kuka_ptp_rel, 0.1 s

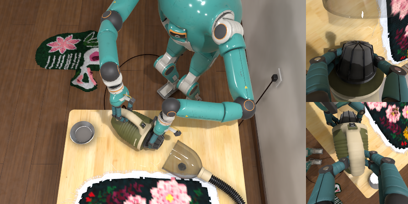R joints 118 12 -49 46 77 -85 44, 608 173 178, 9 37 -92, 97 18 17, 16, tips 0 -17 144, 12 17 146, -12 16 145. L joints 67 71 -29 107 66 -88 -122, 572 306 73, 34 -2 -94, 92 24 32, 64, tips 0 41 145, 12 -36 146, -12 -44 146. Torso joints 370. Camera 878 610 1354, -30 -31 -90, -72 70 0

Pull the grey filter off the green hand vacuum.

R: PTP_REL {A1 -0.02, A2 0.03, A3 0.01, A4 0.05, A5 0.00, A6 -0.01, A7 0.01}
R: GRIP(1.0)
L: PTP_REL {A1 -0.42, A2 0.44, A3 0.26, A4 -0.03, A5 0.25, A6 0.32, A7 -0.35}
L: GRIP(49.0)
